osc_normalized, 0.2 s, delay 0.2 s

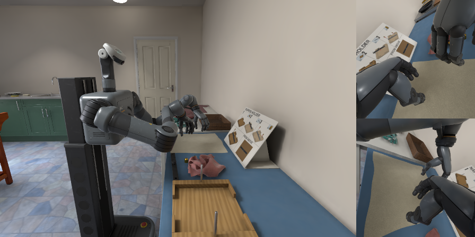R 435 219 122, 0 -1 -100, 58 81 0, 47, tips 17 15 124, 26 78 125, 6 79 124, -16 80 121. L 540 326 122, 0 0 -100, -72 70 0, 47, tips 17 -16 124, 26 -78 125, 6 -79 124, -16 -80 121. Base. Camera 460 -875 502, -6 97 -25, 100 6 0

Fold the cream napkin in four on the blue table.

[-0.155, 0.231, -0.034, -0.010, 0.000, 0.211, -0.04, 0.000, 0.000, 0.000, 0.000, 0.000, 0.000, 0.000, 0.000, 0.000, 0.000, 0.000, 0.000, 0.210, 0.084, -0.032, -0.001, -0.002, -0.165, -0.06, 0.000, 0.000, 0.000, 0.000, 0.000, 0.000, 0.000, 0.000, 0.000, 0.000, 0.000, 0.000, 0.000, 0.000, 0.000]
